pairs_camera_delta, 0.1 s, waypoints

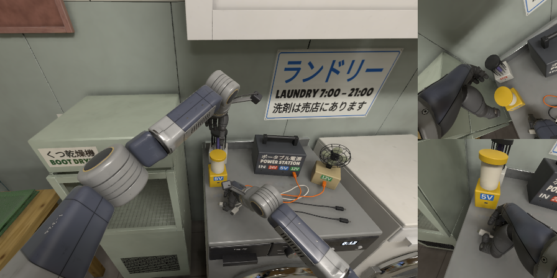R 57 238 688, -46 69 55, 13 -56 82, 12, tips 17 28 106, 17 66 107, 6 44 75, -10 40 66, -21 39 60. L 39 -18 655, 1 83 56, 9 56 -82, 79, tips 15 1 124, 21 -94 125, 4 -94 126, -13 -95 122, -28 -96 106. Base. Camera 1463, 0 -82 -57

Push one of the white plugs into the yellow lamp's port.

R: position x=+0 y=+4 z=+2 rotation rx=+0.2 ry=+0.4 rz=-0.3 grip=+1 thumb thumb_x=+0 thumb_y=+0 thumb_z=-1 index index_x=-1 index_y=+0 index_z=+0 middle middle_x=+0 middle_y=+0 middle_z=+0 ring ring_x=+0 ring_y=+0 ring_z=+0 little little_x=+0 little_y=-1 little_z=+0 | L: position x=+1 y=-6 z=+6 rotation rx=+0.8 ry=+0.0 rz=+0.1 grip=+1 thumb thumb_x=+0 thumb_y=+0 thumb_z=+0 index index_x=+0 index_y=+1 index_z=+0 middle middle_x=+0 middle_y=+0 middle_z=+0 ring ring_x=+0 ring_y=+1 ring_z=+0 little little_x=+0 little_y=+0 little_z=+1 | base forward=+0 left=+0 turn_left=+0.0
